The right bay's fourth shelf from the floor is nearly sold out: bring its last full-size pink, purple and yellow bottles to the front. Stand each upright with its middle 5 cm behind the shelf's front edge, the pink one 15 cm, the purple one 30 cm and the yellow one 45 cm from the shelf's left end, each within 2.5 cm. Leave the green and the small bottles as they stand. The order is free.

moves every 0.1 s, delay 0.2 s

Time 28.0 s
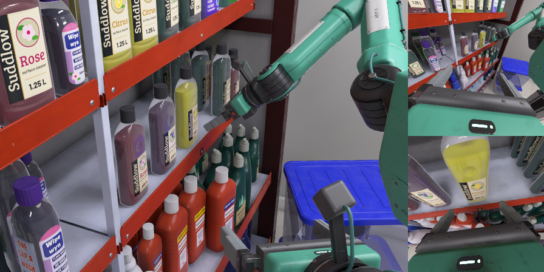C528 R509642539429564531540500592110e618557557 L523591356474529592597511524110e595642277

hold
hold
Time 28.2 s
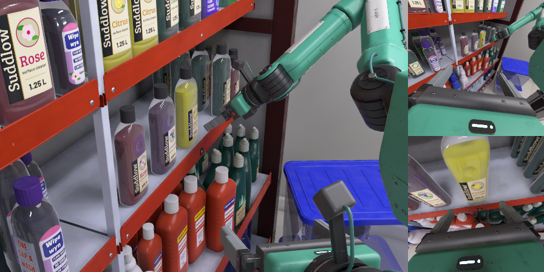C528 R509642539429564531540500592110e618557557 L523591356474529592597511524110e595642277

hold
hold
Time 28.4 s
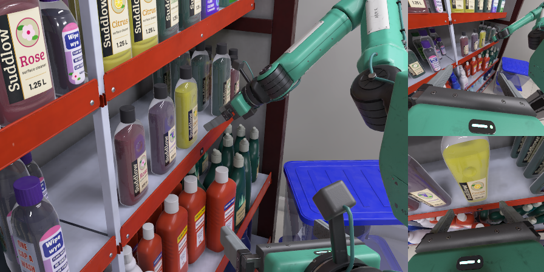C528 R509642539429564531540500592110e618557557 L523591356474529592597511524110e595642277

done
